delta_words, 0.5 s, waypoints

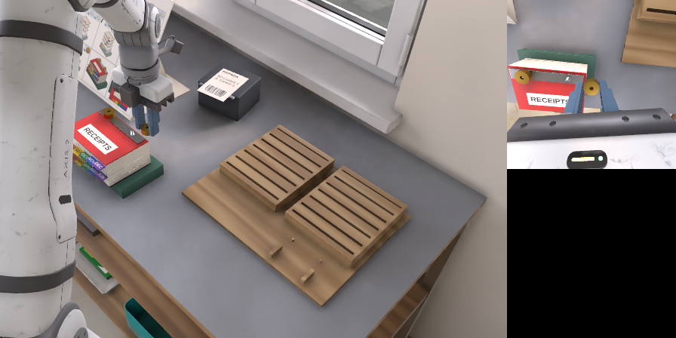R -169 679 800, 0 100 0, 84 0 -55, 25. Camera 826, 4 70 71, 100 -6 0

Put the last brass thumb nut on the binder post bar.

R left 34 down 3 away 24 ccw 19 close 24
